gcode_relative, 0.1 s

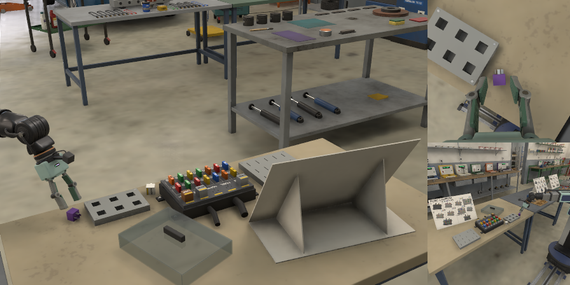R 457 -533 61, 24 -37 -90, -85 -53 0, 43. Base. Camera 234 -1824 812, 44 80 -42, 87 -49 -2

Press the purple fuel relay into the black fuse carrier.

G91 G1 X-0.3 Y1.0 Z-7.0 A-4.1 B-2.8 C0.6 S42.9
